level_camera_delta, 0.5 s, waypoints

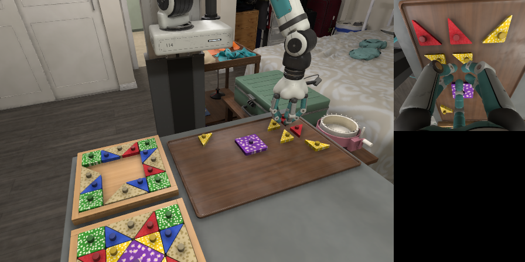R 286 452 705, -1 100 0, -60 -1 -80, 26, tips 0 -21 147, 20 -6 147, 12 17 147, -13 17 147, -20 -7 147. Base. Camera 537, -2 58 82, 100 4 0

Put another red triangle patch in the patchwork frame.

R563501526500486499501t500500500i500500500m500500500r500500500l500500500 B500500500
